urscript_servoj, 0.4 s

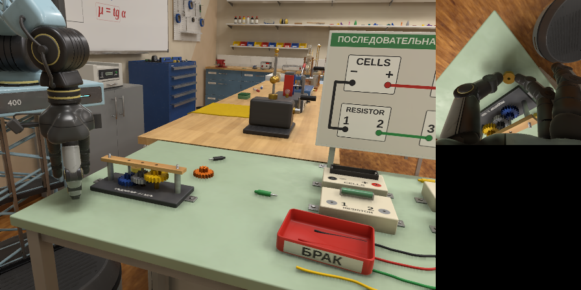R joints 48 41 47 122 -48 39 -125, 592 -96 854, -1 0 -100, -92 39 1, 22, tips 0 -23 176, 30 95 176, 0 22 178, -30 96 176. Torso joints 475. Camera 1235 -385 1148, -62 73 -29, 76 65 3
servoj([0.8403, 0.7106, 0.8133, 2.1256, -0.8446, 0.6813, -2.1807])
rq_move(219)
set_thumb([0.000, -0.023, 0.176])
set_index([0.030, 0.095, 0.176])
set_middle([0.000, 0.022, 0.178])
set_ring([-0.030, 0.096, 0.176])
set_torso([0.475])

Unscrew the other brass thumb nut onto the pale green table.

servoj([0.8188, 0.7203, 0.7893, 2.1280, -0.8670, 0.6647, -2.1548])
rq_move(243)
set_thumb([0.000, -0.014, 0.173])
set_index([0.030, 0.095, 0.177])
set_middle([0.000, 0.007, 0.173])
